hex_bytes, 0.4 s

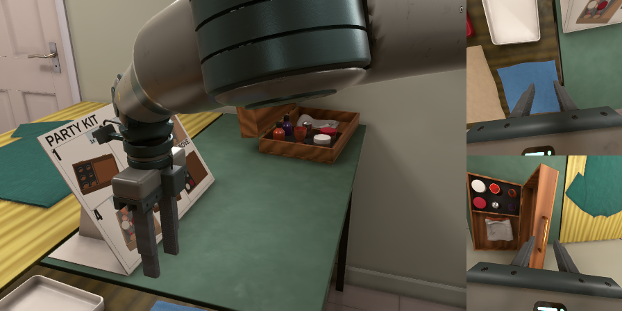R 103 173 1534, -23 97 11, -86 -26 43, 50. L -125 406 551, 0 100 0, 37 0 93, 50. Base. Camera 558, -1 39 92, 100 3 0

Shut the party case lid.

7F67EE8938028047F2B438008008008008008009B7800800800
